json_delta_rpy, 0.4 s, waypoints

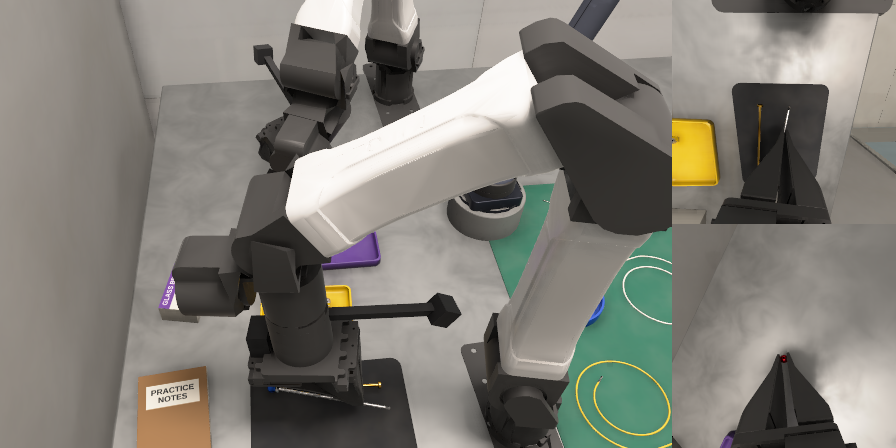R 286 -145 34, 30 -38 -88, -84 -54 -5, 9. L 229 267 40, -8 9 -99, 23 97 7, 2. Camera 303 583 635, -11 -68 -72, -99 16 0

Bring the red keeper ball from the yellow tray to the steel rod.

{"right": {"position": {"x": -2.2, "y": 7.0, "z": 20.6}, "rotation": {"roll": 7.0, "pitch": 4.3, "yaw": -12.4}, "grip": 0.07}, "left": {"position": {"x": -1.7, "y": -21.2, "z": 23.9}, "rotation": {"roll": 3.6, "pitch": -9.8, "yaw": -12.8}, "grip": 0.00}}
